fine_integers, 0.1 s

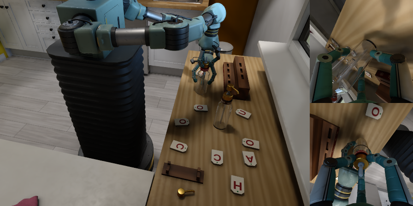R 531 90 175, -1 0 -100, -100 6 1, 30, tips 0 -23 145, 19 11 145, -20 12 145. L 532 107 57, -3 -69 -72, 3 72 -69, 59, tips 0 32 145, 34 -20 146, -35 -20 146. Base. Camera 513 -875 701, -19 74 -64, 97 24 0
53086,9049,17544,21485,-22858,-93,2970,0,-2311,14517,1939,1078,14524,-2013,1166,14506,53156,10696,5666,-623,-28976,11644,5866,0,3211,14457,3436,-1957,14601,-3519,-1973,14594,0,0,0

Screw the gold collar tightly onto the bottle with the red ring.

53061,9024,17356,15738,-27145,-93,1525,0,-382,13583,-430,-341,13075,553,-269,13011,53157,10707,5685,-618,-28981,11655,4377,0,3209,14555,1344,-1667,14017,-1409,-1579,13997,7,18,2
